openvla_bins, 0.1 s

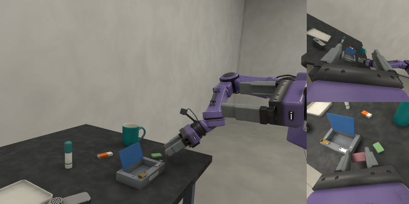R 59 183 849, -82 57 7, -4 -17 99, 43. L 180 -8 470, -76 -8 65, 61 -46 65, 94. Camera 391, 5 -98 -17

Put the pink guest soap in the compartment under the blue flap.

118 127 120 128 140 131 88 128 128 128 128 128 128 255
